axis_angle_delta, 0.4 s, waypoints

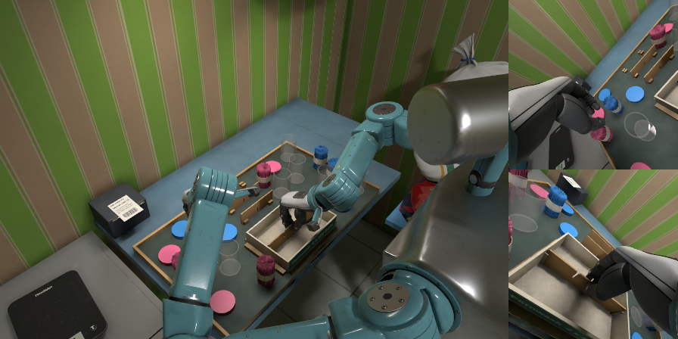R 444 -1 56, 5 0 -100, 100 -4 5, 4, tips 15 36 124, 22 54 126, 4 56 125. L 528 219 174, -1 0 -100, -98 18 1, 18, tips 15 -30 125, 21 -63 126, 4 -64 125. Base. Camera 35 558 824, 53 -55 -64, -73 -68 -2

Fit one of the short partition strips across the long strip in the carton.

right position: 3.7 -0.9 5.5; rotation: -0.09 0.69 0.72 1.0; gripper: 1.8; thumb: 0.0 -0.6 0.0; index: -0.1 0.9 0.0; middle: 0.0 0.7 0.0
left position: 0.0 0.0 0.0; gripper: 1.8; thumb: 0.0 0.0 0.0; index: 0.0 0.0 0.0; middle: 0.0 0.0 0.0
base: 0.0 0.0 0.0
